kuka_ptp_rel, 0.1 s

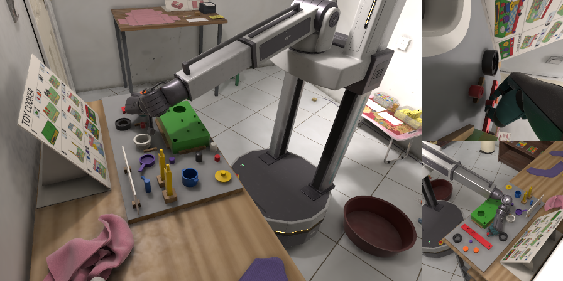R joints 0 76 239 -60 -85 41, 717 -178 878, -56 -52 -64, 68 -74 1, 0, tips 16 38 121, 15 65 122, 7 32 70, -8 29 64, -17 31 57. Torso joints 695. Base. Camera 1080 712 1473, -49 -62 -61, -81 59 4

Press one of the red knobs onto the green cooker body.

PTP_REL {A1 0.00, A2 -0.23, A3 0.8, A4 -0.02, A5 0.12, A6 0.20}
